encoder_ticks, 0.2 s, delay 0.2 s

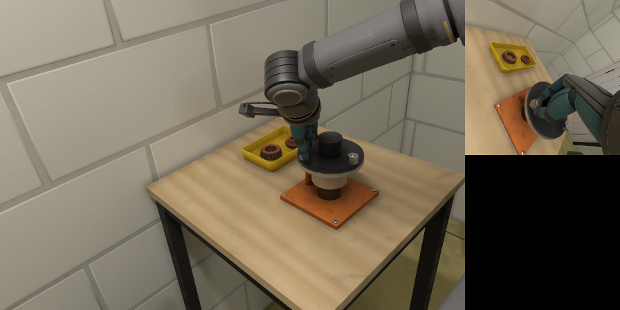R joints -38 17 -13 98 -35 73 107, 471 84 124, 0 -1 -100, 35 -94 1, 3, tips 9 28 104, 13 51 105, 5 38 53. Torso joints 447. Base. Camera 67 562 504, 69 -52 -51, -65 -75 -12
1620,2243,1897,3159,1648,2873,3267,3,9,28,104,13,51,105,5,38,53,447,0,0,2048

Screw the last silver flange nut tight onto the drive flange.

1622,2247,1898,3151,1653,2874,3260,2,10,28,104,13,51,105,5,38,53,447,0,0,2048
